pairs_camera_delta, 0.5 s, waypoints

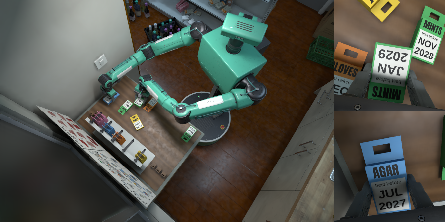R -424 -100 1517, -10 47 88, 78 59 -23, 55. L -199 -81 1500, -29 58 76, -87 -49 4, 55. Base. Camera 1441, 1 -36 -93

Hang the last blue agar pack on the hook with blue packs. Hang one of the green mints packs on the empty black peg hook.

R: position x=+20 y=+16 z=-42 rotation rx=-5.1 ry=-26.2 rz=-23.0 grip=-3 | L: position x=+10 y=+40 z=-55 rotation rx=+3.0 ry=-27.6 rz=-22.1 grip=-3
